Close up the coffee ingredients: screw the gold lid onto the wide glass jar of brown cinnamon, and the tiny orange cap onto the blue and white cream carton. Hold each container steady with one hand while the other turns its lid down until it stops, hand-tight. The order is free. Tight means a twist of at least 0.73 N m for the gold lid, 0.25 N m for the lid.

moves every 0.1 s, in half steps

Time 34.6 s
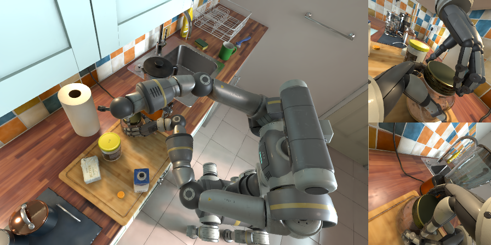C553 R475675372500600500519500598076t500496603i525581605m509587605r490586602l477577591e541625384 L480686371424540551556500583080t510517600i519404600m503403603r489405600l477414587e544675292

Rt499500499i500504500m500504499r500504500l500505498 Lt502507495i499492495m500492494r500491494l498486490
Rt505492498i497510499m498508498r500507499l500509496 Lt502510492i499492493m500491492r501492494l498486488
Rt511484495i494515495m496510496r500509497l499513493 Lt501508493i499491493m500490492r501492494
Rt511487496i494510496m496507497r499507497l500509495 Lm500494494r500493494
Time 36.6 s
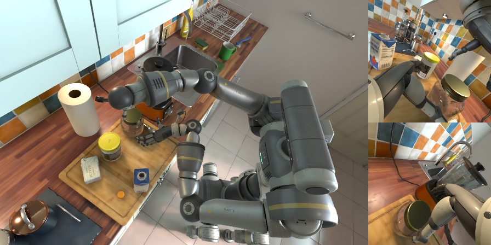C553 R475663372500600500519500598081t513484600i518595601m503595602r489596599l476593582e542619382 L495678361424540551556500583080t513528591i518393592m503392594r490392590l475396572e545681283

L500502500
Lt500500501
Lt500497503i501504503m500502501r500505502l500501501
Lt501492507i501510508m501507505r499526508l501512510
R500500500 Lt501487509i502514510m502513509r500564493l504543516
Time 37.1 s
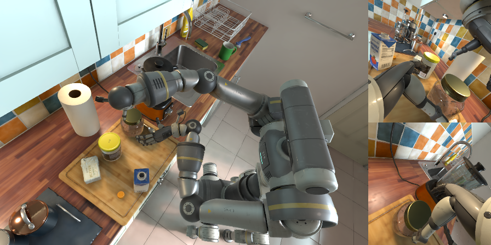C553 R475663372500600500519500598081t513484600i518595601m503595602r489596599l476593582e542619382 L495678361424540551556500583080t513524596i519398597m504396596r489407596l475403578e545681283

Lt500485509i502514509m502515510r502567469l507566496
Lt501489506m501512507r503546459l506557471
Ll505530463
Lt500498501l501507476
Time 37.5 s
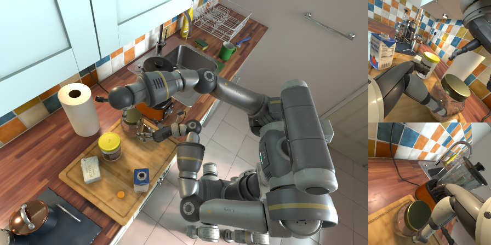C553 R475663372500600500519500598081t513484600i518595601m503595602r489596599l476593582e542619382 L495678361424540551556500583080t514511603i520410604m505410605r491466558l482467555e545681283

Lt499499500l500500492
R500500498498498500500t500502501i500496502m500498501r500497502l500495504 L500498498t499497501i500503501m500504500r500500498l500500497
R501500496498496502500t500504503i500494503m500496503r500494503 L497496494498504500500t499494501i500507501m500507500
R504498491497492505500 L493492485494510499500t500491501i500510501m500510500
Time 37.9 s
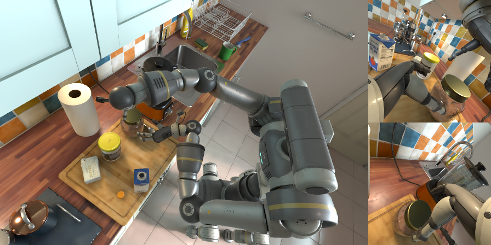C553 R475663372499600499517501598081t513486602i518591603m503593604r490593601l476589585e543619383 L494678360425541552557501582079t513507604i520415605m505415605r491466555l482467550e545681282

R507494482493484507500t500504502m500496502e513472526 L487486474488516500500t500489500i500510500m500511500
R510494478490478510500t500509502i500495502e516464534 L483482464484522501500t500489500i500510500m500511500
R513494473488474512500t500501501i500501500 L480478457482528499500t500489500i500510500m500511500
R513494469486472513500t500503501i499500500 L477476453482530499500t500496500i500502500m500502500
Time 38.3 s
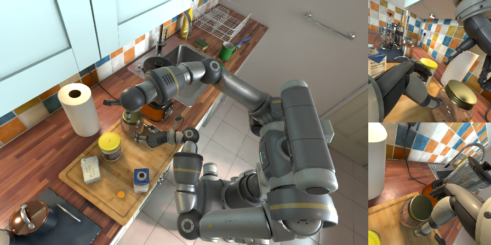C553 R477662366492599491500509600081t513492604i518589604m503590605r490591602l476588586e546613390 L491674352435548559571510570053t513494604i520428605m505428605r491466555l482467550e542677270

R512492467486470513500t500497500i500501500 L477476451480532500500t501481499i499509500m500508499r500500499l501500499e490462412
R513492469486470513500 L477476451480532500500t500499500i500502500m500502500r501500500l501500500e493456414
R513492469486470513500 L477474451480532500500t500499500i500501500m500502500
R513494469486470513500 L477474451480532500500t499504500i500501500m500501501r500500501
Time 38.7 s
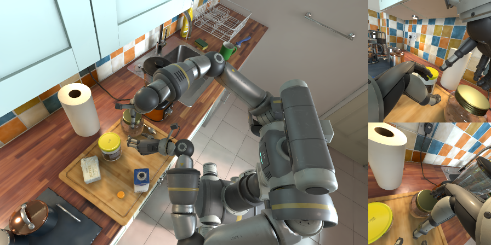C553 R480660359486597479477518596081t513489603i518589604m503590605r490591602l476588586e549611399 L486669342450557565585519549046t513489604i520430605m505431605r492466555l482467550e541669252

R513494469486470513500 L477474451480532500500
R515492469486470513500 L477476453480530500500i500502500
R513492469486470513500e512512534 L477476453480530500500
R511494470486470513500 L475474454479530498500e512442441
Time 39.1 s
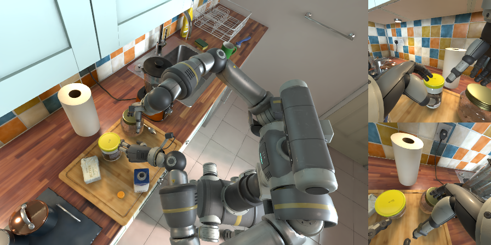C553 R482659352483592466454524586081t513490603i518589604m503590605r490591602l476588586e552612406 L482664332465567565593525526044t512489604i520432605m505433605r492466556l482467550e543660237

R511498470486470513500 L475476452479532498500
R513498469486470515500 L477474453480532500500
R513504471488470514500 L479476453480532500500
R509510472486470513500 L475476454480530500500
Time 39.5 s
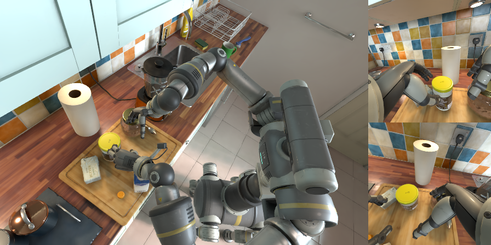C553 R485659345483587453434525571081t513490603i518589604m503590605r490591602l476588586e555615412 L478659322480577560597526499044t512489604i520432605m505433605r492466556l482467550e546648227

R508518474486470513500 L475476454478530500500
R510520476486470513500 L478476455478532500500
R511520474486470513500 L482480457480532500500
R510520474486470513500 L484492458480532500500e505472493
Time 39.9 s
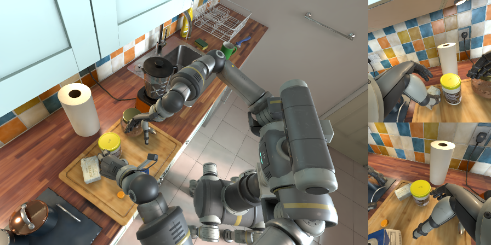C553 R487663339487580441418524551081t513490603i518589604m503590605r490591602l476588586e557621418 L474655312492586551594524474044t512489604i520432605m505433605r492466556l482467550e548640224

R508522474486470513500 L491506463478532502500
R510522474486470513500 L500522467476530504500
R510522474486470513500 L509540472476530504500
R508522474486470513500 L511550474476530504500
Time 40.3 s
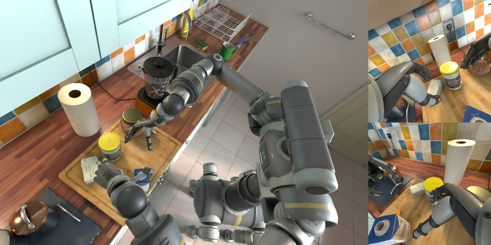C553 R489666334493574433408521532081t513490603i518589604m503590605r490591602l476588586e558628422 L474659306499592539586521453044t512489604i520432605m505433605r492466556l482467550e548638222

R508524474486470515500 L514556475476528504500
R508522474486472515500 L514556475477528506500
R509522472486470513500 L515554473477530506500
R509522472486470513500e498520500 L514554475476530504500
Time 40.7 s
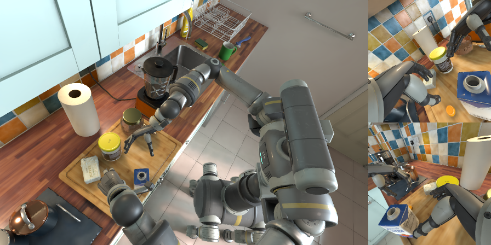C553 R491671327503565424401512506081t513490603i518589604m503590605r490591602l476588586e559635423 L477673299502598520571513430044t512489604i520432605m505433605r492466556l482467550e549642221

R509524472486470513500 L511558482476528504500e498508502
R508522474488472512500 L508558488477528506500
R506518477488474510500 L505550493481526506500
R505514481490478510500 L504544497484520503500
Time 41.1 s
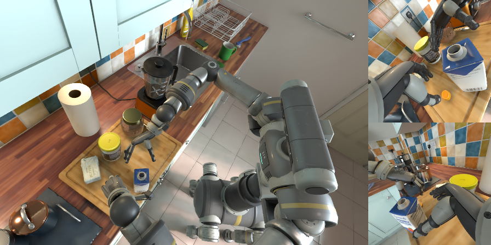C553 R493675322512559421401504488081t513490603i518589604m503590605r490591602l476588586e558638422 L479683296501600506557504418044t512489604i520432605m505433605r492466556l482467550e549645223

R502512487493486507500 L502530500488514502500
R501506494497492505500 L500518502492508501500
hold
hold
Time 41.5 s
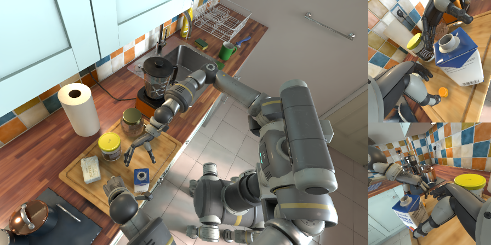C553 R494677320516557420402500480081t513490603i518589604m503590605r490591602l476588586e557641421 L479687296500600500551500414044t512489604i520432605m505433605r492466556l482467550e548646224

hold
R505508485t500502501i500498501m500498501r500498500l500499501 L500510500t500497500i500503500m500503500
R508514468t500504501i500495501m500495500r500495500l500497502 L502520500t500498500i500501500m500501500
R510520455m500496500r500494500 L502534498t501491499i500504499m500504499r500500499l500500499
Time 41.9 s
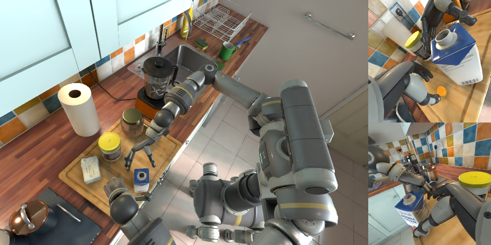C553 R495679316516557420402500480081t513491604i518585605m503587605r490587602l476586587e556641419 L479690296500600500551500414040t513487604i520434605m505434605r492466556l482467550e548647224

R510522452t500504501i500495500m500495500r500494500l500497502 L500540498t500498500i500502500m500502500r500501500l500501500
R511522457t500504500i500496500m500495500r500495500l501496502 L500542500t500496500i500503500m500503500r500500499l500501500
R508518464t500505500i500495500m500494500r500495500l501495502 L500534500t500492499i499505500m500506499r500500498l500500498
R506512475t500507500i500494500m500492500r500493500l501493503 L502524500t500498500i500502500m500502500r500499500l500499500
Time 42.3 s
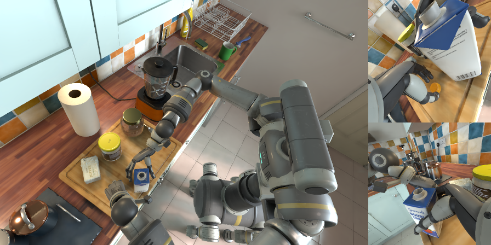C553 R497683307516557420402500480070t513497605i518580605m503581605r490581602l477581589e553646414 L479698296500600500551500414028t513480604i520438605m505439605r492466554l482468549e548651224

R503508483t500507500i500491500m500490500r500491500l500492503 L502516500t500497500i500504500m500504500r500500501e500500500
R501504492t500508499i500490500m500489500r500489500l500492502 L500508500t500499501i500504500m500504501
Rt500509499i500489500m500489500r500489500l500492501 Ll500500501
Rt500510500i500502500m500495500r500495500 Lt500497500i500505500m500504500
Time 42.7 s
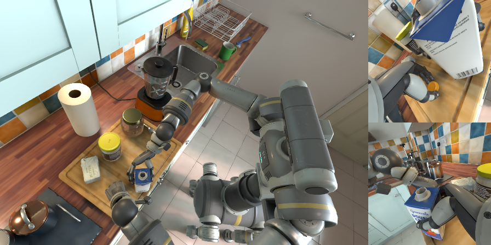C553 R497684305516557420402500480052t513505604i518569605m503569605r490569602l477571592e552648413 L479700296500600500551500414024t513479605i519443605m505442606r492466556l482467550e548651224

Rt500501500i500499500m500501500r500500501l500495500 Lt500496499i500501500m500502499
Rt500509500i500497500m500500499r500499500 Lt500490497i500503499m500504498r500500497l500500498
Rt500515499i500490499m500496499 Lt501489497m500505498l501500498
R500500500t500520498i500489499m500494499 Lt501489497i499505499m500506498
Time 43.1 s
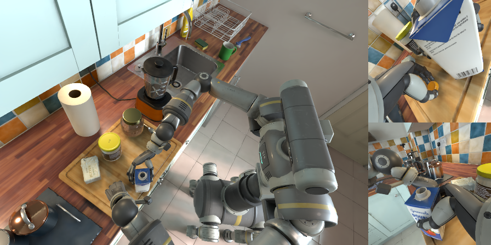C553 R497683305516557420402500480051t513506605i518570605m503570605r490570602l477567592e552648413 L479700296500600500551500414021t513477604i520443605m505443605r492466554l482467549e548651224

Rr500497500 Li499505499r500500498l501499498
Rt501521498i499489499m500493500l500497500 Lt500489497i499506498m500508497r500500498
Ri499488499 Lr500500498l500500498
Lr500500498l500500498
